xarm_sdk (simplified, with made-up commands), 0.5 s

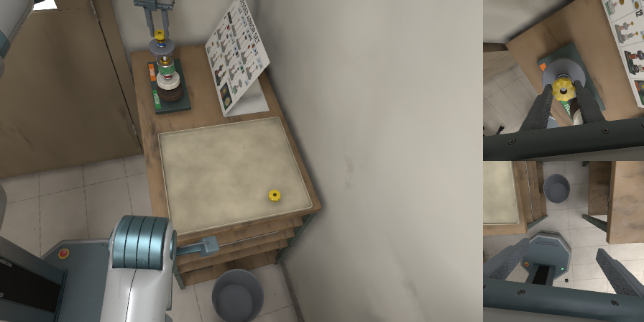R 507 -125 342, 0 0 -100, 0 -100 0, 128. L 424 793 208, 0 1 -100, 99 -16 0, 42. Base. Camera 589 -252 1020, 11 51 -85, 99 -7 8
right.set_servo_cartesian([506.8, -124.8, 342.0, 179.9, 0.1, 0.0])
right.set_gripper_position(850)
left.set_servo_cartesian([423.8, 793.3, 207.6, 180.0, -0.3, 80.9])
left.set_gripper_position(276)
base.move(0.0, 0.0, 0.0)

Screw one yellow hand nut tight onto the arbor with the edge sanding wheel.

right.set_servo_cartesian([506.9, -124.7, 342.1, 179.9, 0.1, 0.0])
left.set_servo_cartesian([423.6, 793.0, 205.9, 180.0, -0.3, 12.9])
left.set_gripper_position(212)
